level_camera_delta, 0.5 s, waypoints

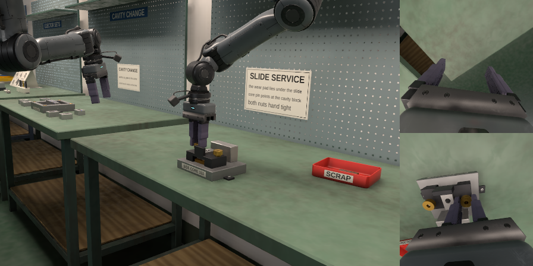R 2 257 1089, 0 100 0, -69 0 73, 25. L -360 157 1358, 15 98 8, -14 10 -99, 94. Base. Camera 336, 0 20 98, 100 -2 0

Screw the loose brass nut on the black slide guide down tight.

R500501500500500500511 L500500500 B501500500
